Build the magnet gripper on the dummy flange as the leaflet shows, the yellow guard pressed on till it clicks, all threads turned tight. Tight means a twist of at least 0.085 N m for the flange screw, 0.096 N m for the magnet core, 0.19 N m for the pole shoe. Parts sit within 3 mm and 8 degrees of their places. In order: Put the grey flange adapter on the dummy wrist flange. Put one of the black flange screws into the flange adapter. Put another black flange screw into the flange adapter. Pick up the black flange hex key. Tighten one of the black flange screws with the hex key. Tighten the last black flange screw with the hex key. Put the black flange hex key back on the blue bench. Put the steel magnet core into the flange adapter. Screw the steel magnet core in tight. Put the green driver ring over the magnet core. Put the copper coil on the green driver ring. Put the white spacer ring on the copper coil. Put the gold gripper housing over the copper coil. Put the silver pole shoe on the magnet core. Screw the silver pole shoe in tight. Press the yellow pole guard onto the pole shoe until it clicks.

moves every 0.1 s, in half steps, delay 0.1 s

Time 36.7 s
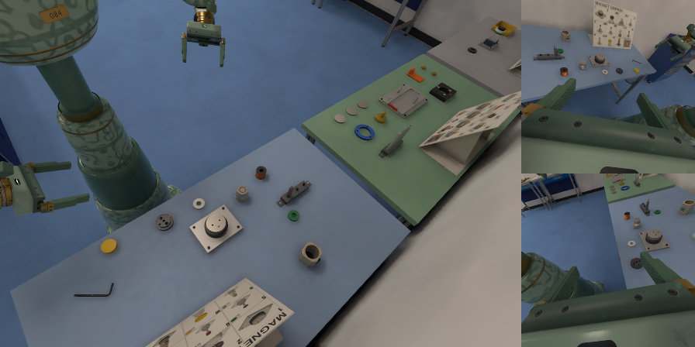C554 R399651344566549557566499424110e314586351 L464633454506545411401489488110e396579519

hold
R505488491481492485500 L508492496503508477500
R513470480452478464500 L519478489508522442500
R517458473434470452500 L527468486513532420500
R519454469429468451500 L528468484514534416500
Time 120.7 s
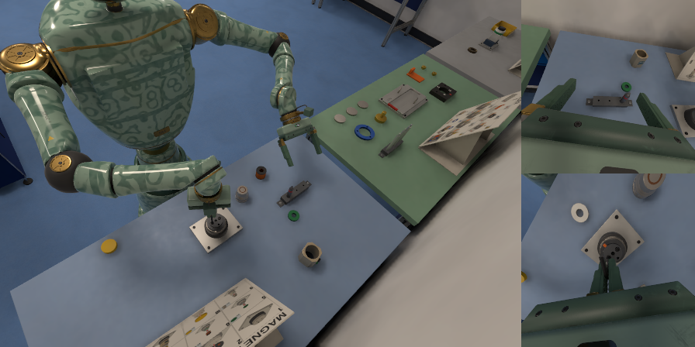C554 R480684341500600501599500513004e408628336 L554674393542558430414500449110e529639503

hold
hold
hold
R497498501500476500530
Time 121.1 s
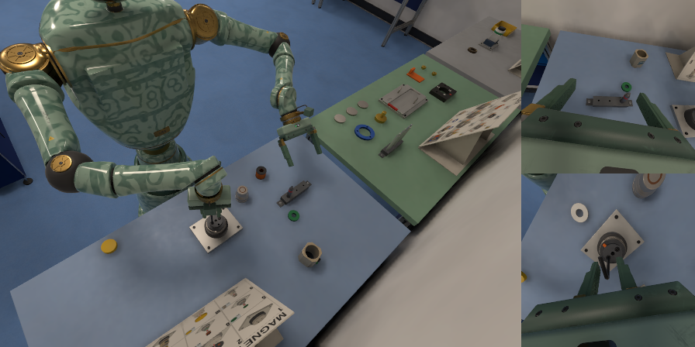C554 R480685341500600501599500513030e408628336 L555674393542558430414500449110e529639503

R499498502500434500500
R500498500500406500524
R500500500500398500500
R499500502500398500500
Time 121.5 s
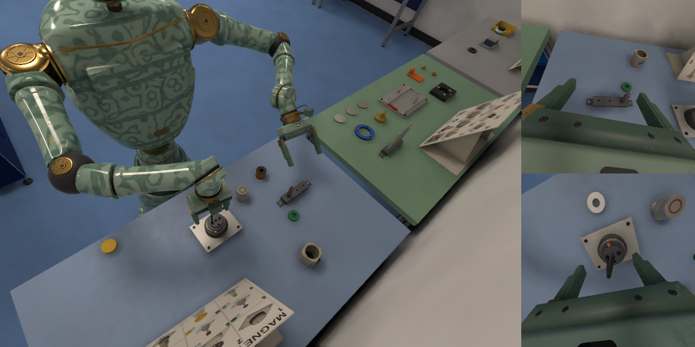C554 R480685341500600501573499568084e408631336 L555674393542558430414500449110e529639503

R499498502498398499500
R500498500498398499500
R500500500500398500500e501524509
R498500499500398500500
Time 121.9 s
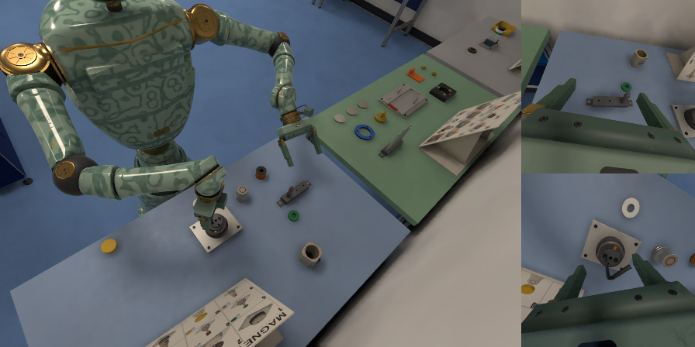C554 R481684341500600501504499600084e409635338 L555674393542558430414500449110e529639503

R497500501498396499500
R499500502498396499500
R500500500500398500500
R500500500500398500500
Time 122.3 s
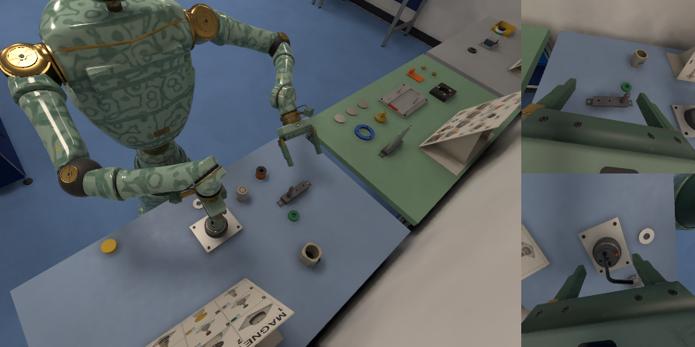C554 R480685341500600501432499573084e409638339 L555674393542558430414500449110e529639503

R500498500498398499500
R500498500498398499460
R497500501498398499460e504520512
R497500501498422499471
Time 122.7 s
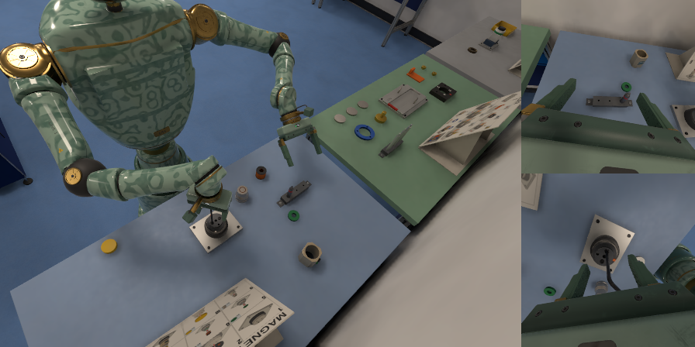C554 R480685341500600501400500503043e409642341 L555674393542558430414500449110e529639503

R500500500500462500500
hold
hold
hold
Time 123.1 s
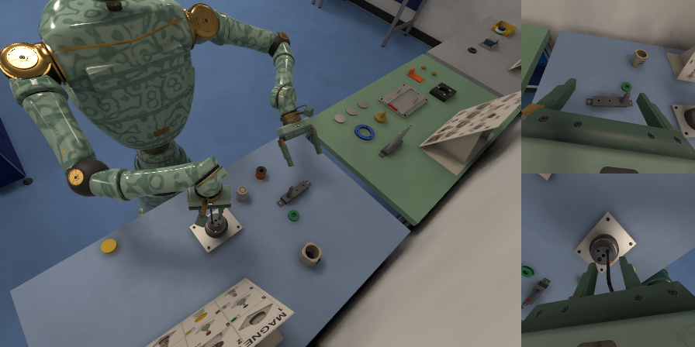C554 R481685341500600501401500487040e410643342 L555674393542558430414500449110e528639503

R497498501
hold
hold
R500498500500500500460
hold
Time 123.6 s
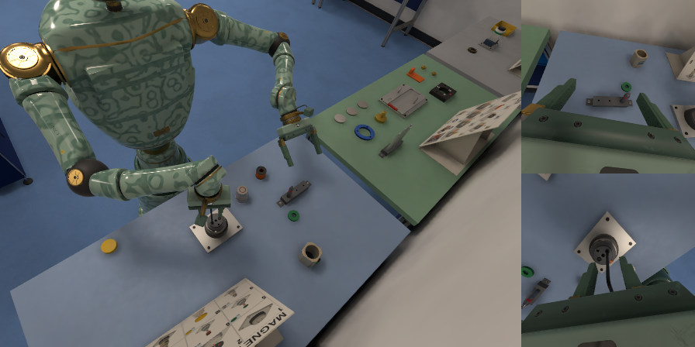C554 R480685341500600501401500487040e409643342 L555674393542558430414500449110e528639503

hold
hold
R500500500500508500500
R502500501500546500500
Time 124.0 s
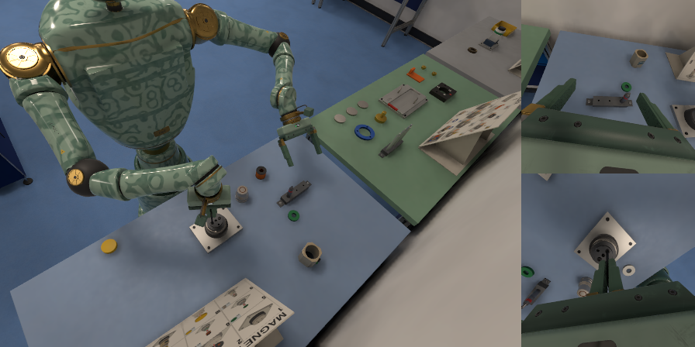C554 R480684341500600501401500488004e410642342 L555674393542558430414500449110e528639503

R504500500500586500500
R504500500500604500500
R505500498500606500500
R503500497500608500500
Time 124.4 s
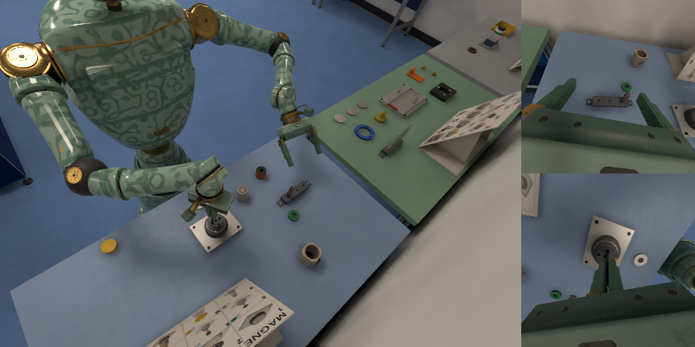C554 R481684341500600501413500550004e410639340 L555674393542558430414500449110e528639503

R503500497500608500500
R502500494502608501500e501490496
R502500494502606501500
R500500496500606500500
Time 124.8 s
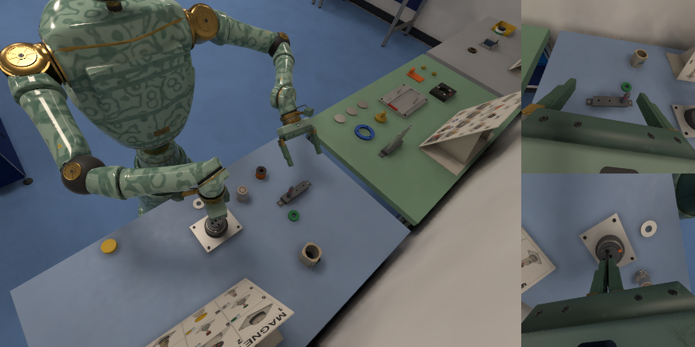C554 R482684340500600501477499597004e411636339 L555674393542558430414500449110e529639503

R498500495500600500500
R499500497500562500500
R498500499500522500500
hold
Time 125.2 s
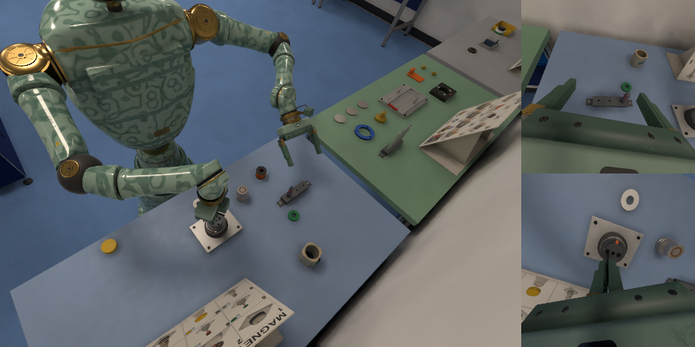C554 R482684339500600500535500594004e410633338 L555674393542558430414500449110e529639503

hold
R499500502500498500526
hold
hold
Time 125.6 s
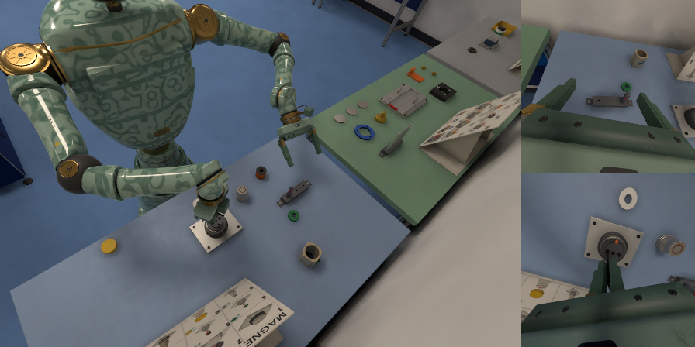C554 R482685339500600501535499594031e410634338 L555674393542558430414500449110e529639503

hold
R500498500500494500529
R500498500500456500500
R500500500500418500525
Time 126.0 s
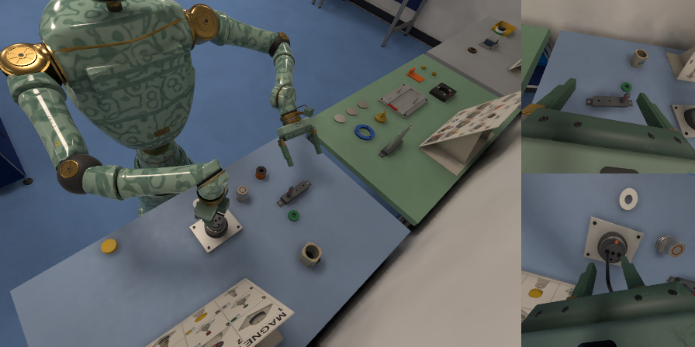C554 R482684339500600501528499596059e410634338 L555674393542558430414500449110e529639503

R497500501500402500500
R498498499500398500500
R500498500498398499500
R500500500498398499500
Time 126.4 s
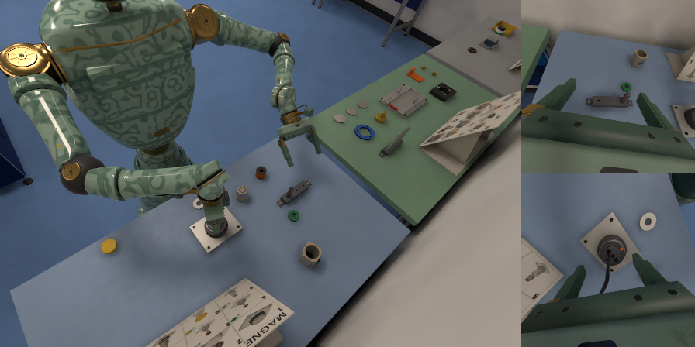C554 R482684339500600501456499590084e410637340 L555674393542558430414500449110e529639503

R500500500498398499500
R499500502500398500500
R497500501500396500500e505518510
R500498500498396499500
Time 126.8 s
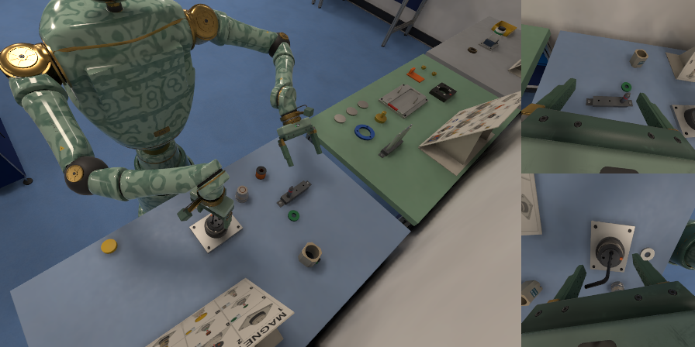C554 R482685339500600501405499532084e411640341 L555674393542558430414500449110e529639503

R500500500498398499500
R500498500498398499500
R497500501500398500500
R499500502500398500460
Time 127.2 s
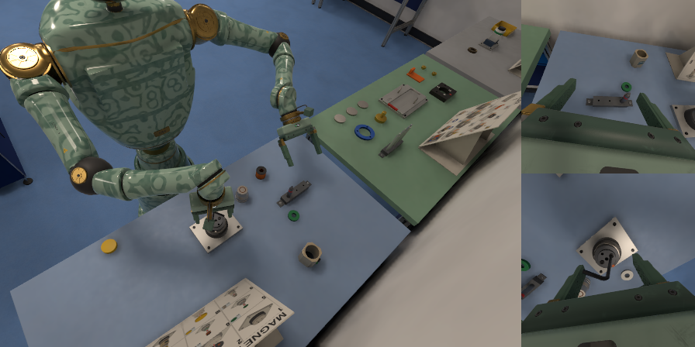C554 R482685339500600501410500455084e412643343 L555674393542558430414500449110e529639503

R500500500498398499460
R500498500498406499464
R497498501500442500500
R497500501500480500500
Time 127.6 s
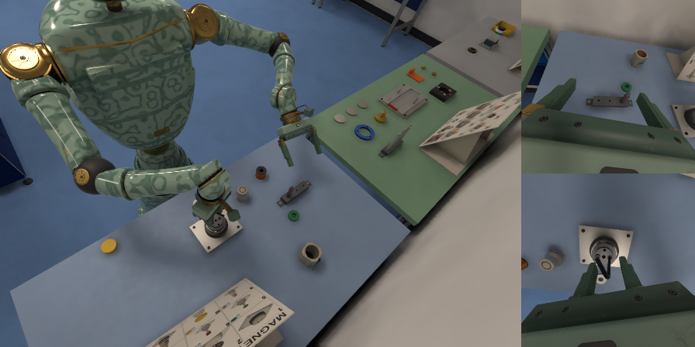C554 R482685339500600501462500408040e412644344 L555674393542558430414500449110e529639503

R498500499
R500498500500500500500
R500498500
hold
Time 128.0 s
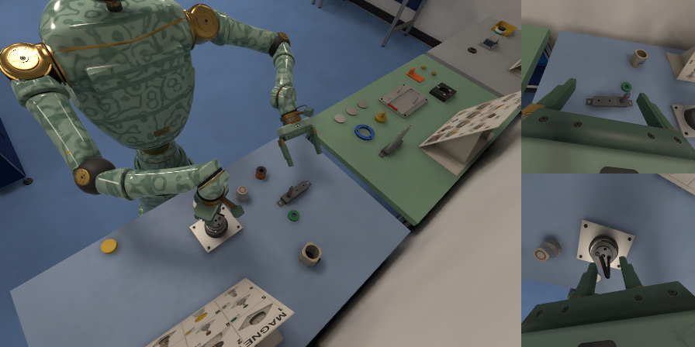C554 R482685339500600501465501406040e412644344 L555674393542558430414500449110e529639503

hold
R500500500500500500460
hold
hold
hold
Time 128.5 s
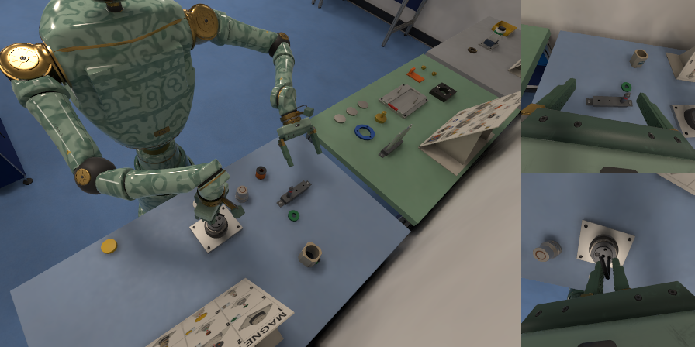C554 R482685339500600501465501406004e412644344 L555674393542558430414500449110e529639503

hold
hold
R498498499500526500500
R496498499500572500500e495500496
R495498496501604498500
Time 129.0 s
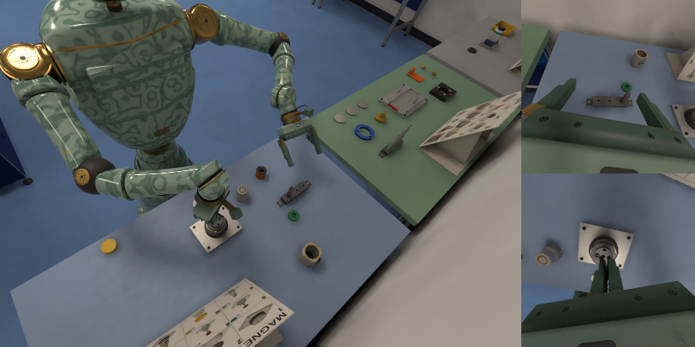C554 R482685338500600500443500418004e412644344 L555674393542558430414500449110e529639503

R494498498502612501500
R494498500502614501500
R494498500500614500500
R493498502502612501500
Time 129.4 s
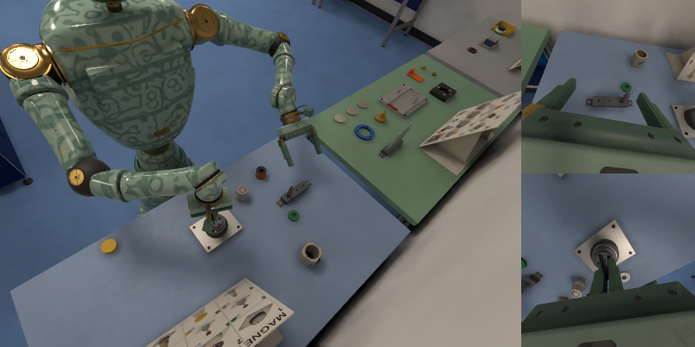C554 R481685337500600500400500490004e410642341 L555674393542558430414500449110e529639503

R492498504502612501500
R494498504502614501500
R493498506502614501500e492490493
R496498505500588500500
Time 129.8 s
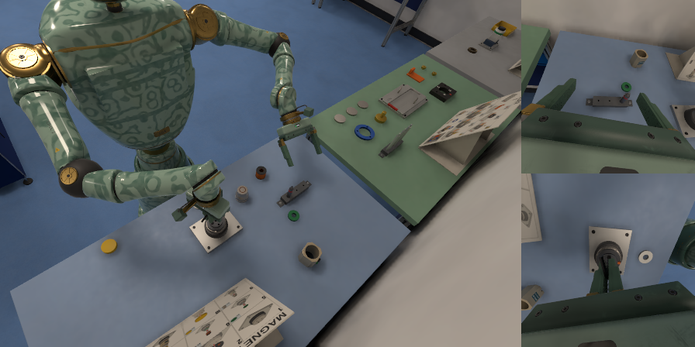C554 R479685338500600500428499569004e408639339 L555674393542558430414500449110e529639503

R499498504501542498500
hold
hold
R501498503500498500526
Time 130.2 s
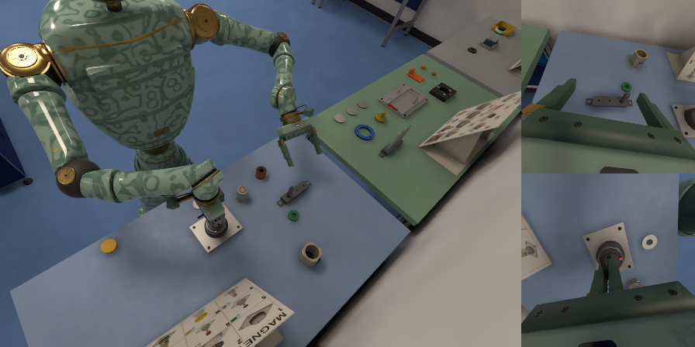C554 R479685338500600500442500582004e407638338 L554674393542558430414500449110e528639503

hold
R500500500
hold
R498500499500494500530
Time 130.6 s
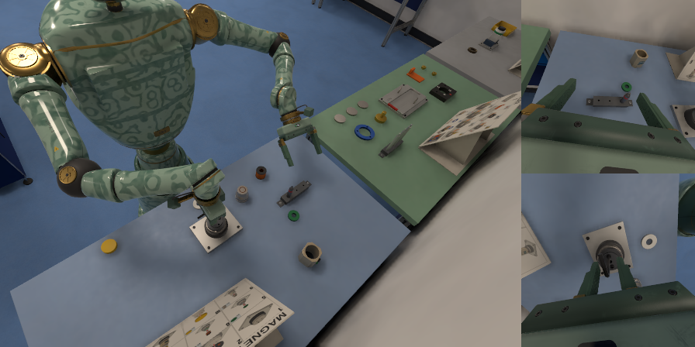C554 R479685338500600500442500581030e408638338 L555674393542558430414500449110e528639503

R498498499500458500500
R499498502500418500524
R499498502500400500500
R498500499500396500500
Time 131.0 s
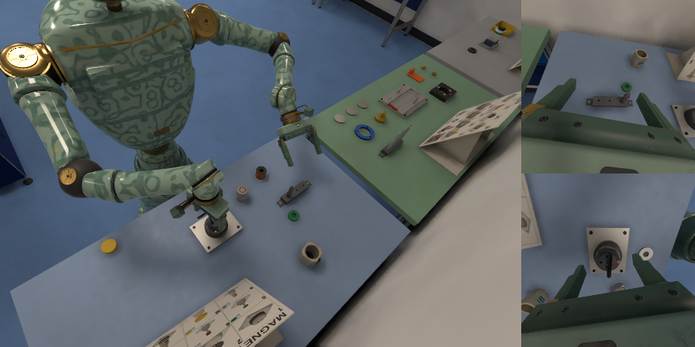C554 R479685338500600501409499542084e408640339 L555674393542558430414500449110e529639503

R500500500500398500500
R500500500500398500500
R499498502498396499500
R499500502499396497500e502520511
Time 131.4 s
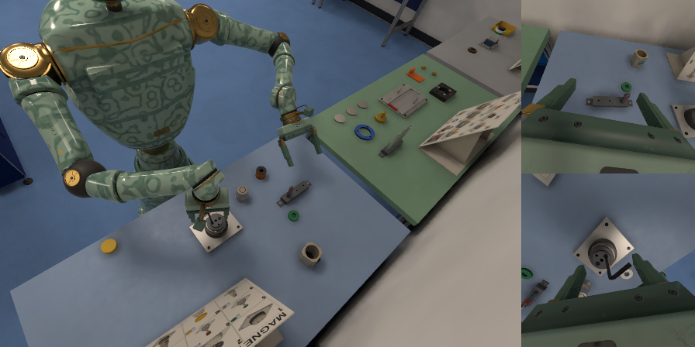C554 R479685338500600501406500465084e408643341 L555674393542558430414500449110e529639503

R498500499500398500500
R498500499500398500500
R500498500498398499500
R500498500498398499500e506518513
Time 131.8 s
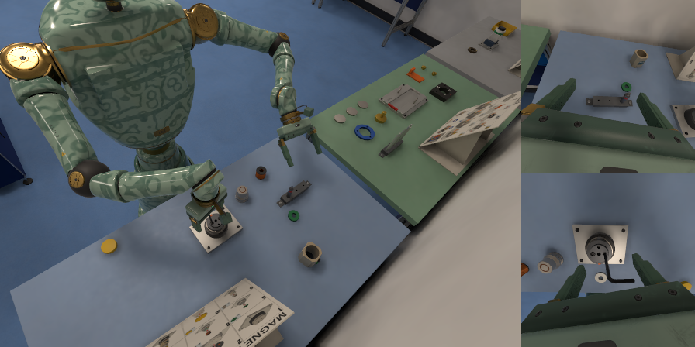C554 R479685338500600501458501409084e409646343 L555674393542558430414500449110e528639503

R499500502500398500500
R499500502500398500460
R500500500500396500460
R500498500500404500460
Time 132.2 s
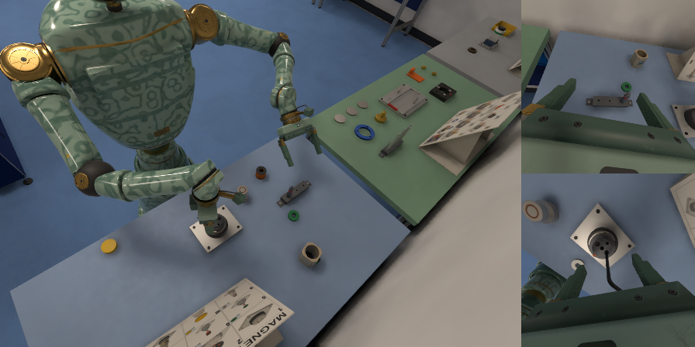C554 R479685338500600501535501406051e410649346 L555674393542558430414500449110e529639503

R498498499498442499489
hold
R499500502500498500500
R499500502
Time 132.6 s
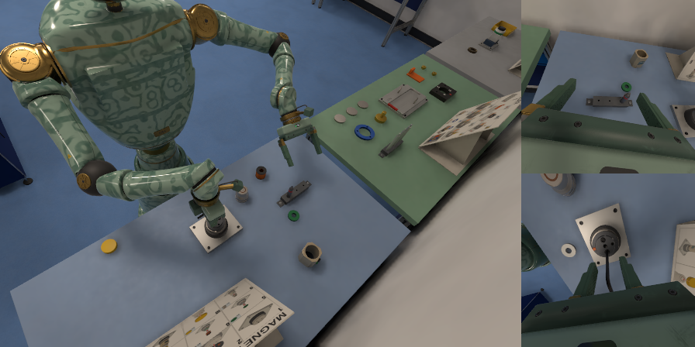C554 R479685338500600501558501419040e410650346 L555674393542558430414500449110e529639503

hold
hold
R500498500500500500460
hold
hold
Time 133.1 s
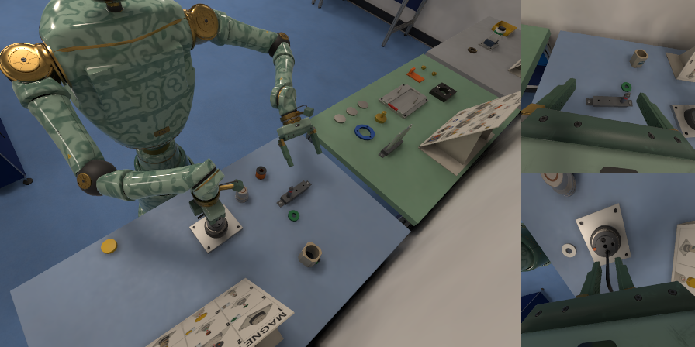C554 R479685338500600501558501418005e411649346 L555674393542558430414500449110e529639503

hold
R497500501500524500500
R497500503500566500500
R498500506500594500500e494496493
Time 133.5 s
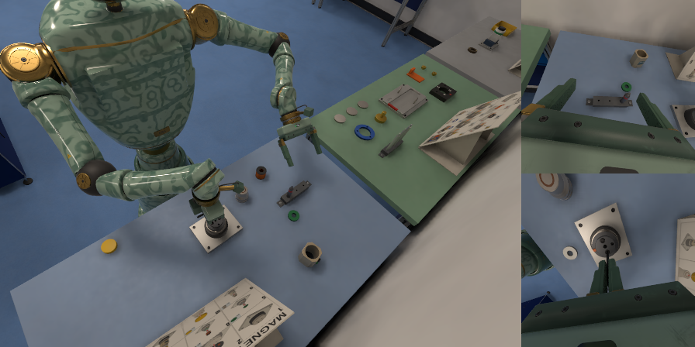C554 R479685339500600501537501407004e410649345 L555674393542558430414500449110e529639503

R497500507500602500500
R500500506500604500500
R500500506502604501500
R502500507502602501500
